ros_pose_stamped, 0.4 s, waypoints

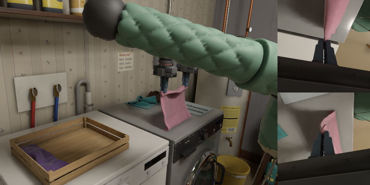R 610 -101 197, 0 0 -100, -100 -1 0, 4. L 608 111 197, 0 0 -100, -100 -1 0, 4. Base. Camera 36 944 449, 64 -72 -26, -74 -67 4
right_pose: {position: {x: 0.6097, y: -0.1011, z: 0.1974}, orientation: {x: -0.711, y: 0.703, z: -0.002, w: 0.001}}
right_gripper: {position: 0.0042}
left_pose: {position: {x: 0.6084, y: 0.1108, z: 0.1973}, orientation: {x: 0.710, y: -0.704, z: -0.002, w: 0.000}}
left_gripper: {position: 0.0041}
base: {forward: 0.0000, left: 0.0000, turn_left: 0.000}

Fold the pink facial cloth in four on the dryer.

right_pose: {position: {x: 0.6444, y: -0.1007, z: 0.1652}, orientation: {x: -0.710, y: 0.704, z: 0.000, w: 0.000}}
right_gripper: {position: 0.0049}
left_pose: {position: {x: 0.6429, y: 0.1119, z: 0.1657}, orientation: {x: 0.710, y: -0.704, z: 0.001, w: -0.002}}
left_gripper: {position: 0.0047}
base: {forward: 0.0000, left: -0.0001, turn_left: -0.001}
